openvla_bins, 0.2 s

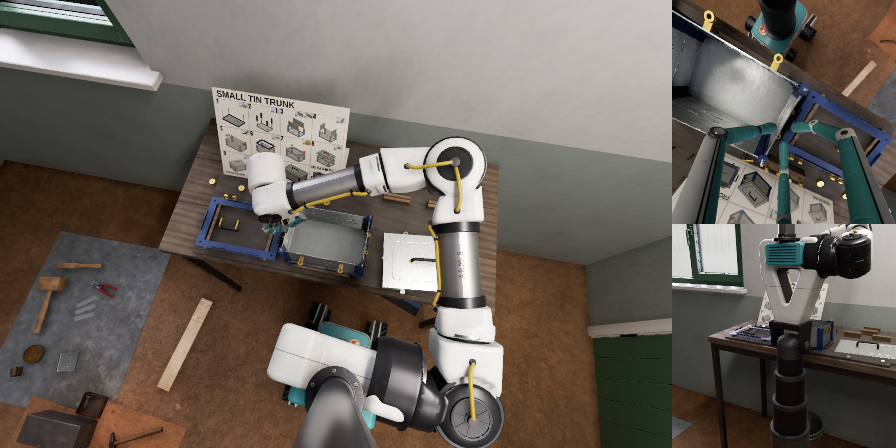R -149 -2 966, -1 35 94, -98 -20 6, 26, tips 0 -19 199, 17 10 200, -17 10 199. Base. Camera 1050, 0 -36 -93

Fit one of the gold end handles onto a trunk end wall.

129 129 127 128 127 128 39 128 128 128 128 128 128 128 128 128 122 143 128
